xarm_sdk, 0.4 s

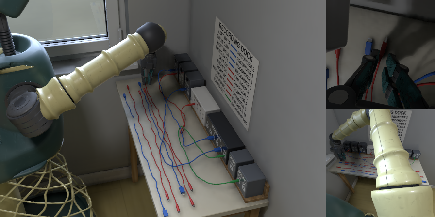R 683 269 798, -11 3 -99, 97 -22 -11, 17. Base. Camera 76 -1419 1904, 31 75 -59, 92 -38 0
arm.set_servo_cartesian([682.8, 269.3, 798.5, -173.4, -0.4, 77.1])
arm.set_gripper_position(132)
base.move(0.0, 0.0, 0.0)

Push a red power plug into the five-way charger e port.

arm.set_servo_cartesian([682.5, 274.0, 783.5, -168.6, -0.4, 77.2])
